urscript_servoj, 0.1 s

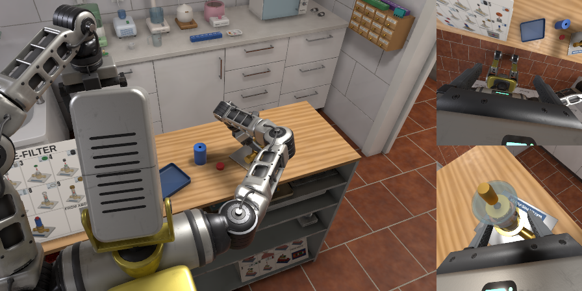R joints 95 51 -109 70 65 -105 129, 475 -507 76, -25 -64 -73, -93 36 0, 74. L joints 161 0 -126 58 -16 109 -133, 341 13 464, 0 0 -100, 0 -100 0, 110. Torso joints 407. Base. Camera -331 -29 931, 68 -26 -68, -35 -94 1
servoj([1.6508, 0.8878, -1.8945, 1.2201, 1.1290, -1.8257, 2.2429]) # right
rq_move(84) # right
servoj([2.8135, -0.0079, -2.1980, 1.0157, -0.2756, 1.9094, -2.3169]) # left
rq_move(0) # left
set_torso([0.407])
set_base([0.000, 0.000, 0.0000])

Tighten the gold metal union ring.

servoj([1.6907, 1.0343, -1.9155, 1.5015, 0.9950, -1.7086, 2.0911]) # right
